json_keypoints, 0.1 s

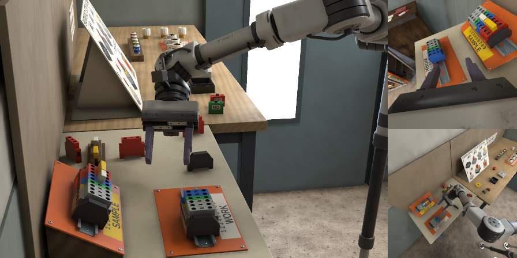R 778 358 83, 10 83 -55, 99 -12 0, 61. Base. Camera 811 1336 539, -8 -92 -38, -100 8 1
{"arm": {"points": [766.5, 258.0, 148.8, 738.1, 362.5, 83.0, 818.8, 352.5, 82.6]}, "base": [0.0, 0.0, 0.000]}

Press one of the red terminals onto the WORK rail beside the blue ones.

{"arm": {"points": [781.1, 221.3, 149.5, 774.2, 329.4, 83.7, 851.2, 303.5, 83.4]}, "base": [-0.1, 0.0, 0.000]}
